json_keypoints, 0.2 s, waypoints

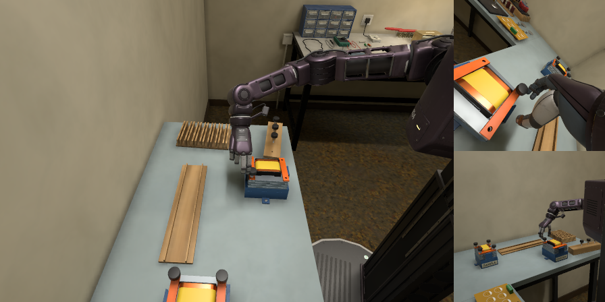R 522 104 120, 0 0 -100, -38 93 0, 43, tips 12 13 105, 20 70 106, 5 67 106, -9 34 55, -18 33 50. Base. Camera 382 652 662, 25 -71 -66, -94 -34 1
{"arm": {"points": [521.8, 104.6, 239.7, 533.4, 75.1, 119.8, 509.7, 133.7, 119.7], "thumb": [12.5, 12.9, 104.5], "index": [19.7, 70.4, 105.7], "middle": [5.1, 67.1, 105.7], "ring": [-8.7, 33.6, 55.4], "little": [-18.0, 33.3, 49.6]}, "base": [0.0, 0.0, 0.000]}

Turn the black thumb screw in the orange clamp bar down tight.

{"arm": {"points": [515.4, 88.7, 238.8, 526.4, 60.5, 119.0, 503.9, 115.7, 118.7], "thumb": [12.4, 12.4, 104.5], "index": [19.2, 63.9, 104.7], "middle": [4.9, 66.2, 105.6], "ring": [-8.7, 33.5, 55.4], "little": [-17.4, 33.4, 49.0]}, "base": [0.1, 0.0, 0.000]}
